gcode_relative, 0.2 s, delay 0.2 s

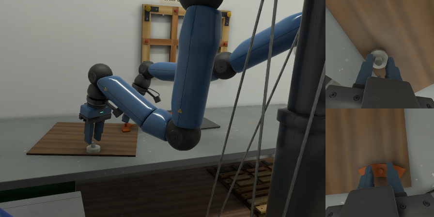R 561 282 53, 9 38 -92, 97 -26 -1, 28. L 362 443 53, 17 10 -98, 51 -86 0, 28. Base. Camera -574 552 409, 90 -35 -26, -35 -94 4

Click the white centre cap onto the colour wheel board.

T1 G91 G1 X0.2 Y-0.8 Z-3.5
T2 G91 G1 X0.5 Y0.1 Z-2.8
